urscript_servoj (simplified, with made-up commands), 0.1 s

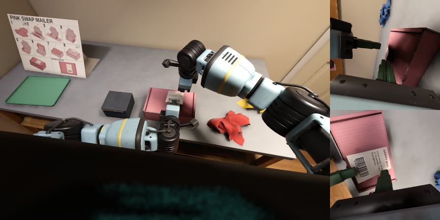R joints 82 6 -76 66 59 -83 -32, 569 -6 130, 20 5 -98, 98 -2 20, 0. L joints 56 19 -87 105 -26 -85 -2, 492 25 117, 95 -1 -32, -32 2 -95, 0. Torso joints 499. Base. Head 8 55. Camera 110 10 613, 57 8 -82, 14 -99 0
right: servoj([1.4255, 0.1101, -1.3200, 1.1588, 1.0218, -1.4572, -0.5529])
right: rq_move(255)
left: servoj([0.9845, 0.3267, -1.5258, 1.8263, -0.4623, -1.4781, -0.0295])
left: rq_move(255)
set_torso([0.499])
set_base([0.000, 0.000, 0.0000])
set_head([0.1396, 0.9600])

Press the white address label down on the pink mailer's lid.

right: servoj([1.3984, 0.0291, -1.3377, 1.0477, 0.9945, -1.4018, -0.5652])
left: servoj([0.9585, 0.3164, -1.5792, 1.7703, -0.5507, -1.4670, 0.0396])
set_base([0.000, 0.000, -0.0002])
set_head([0.1398, 0.9616])
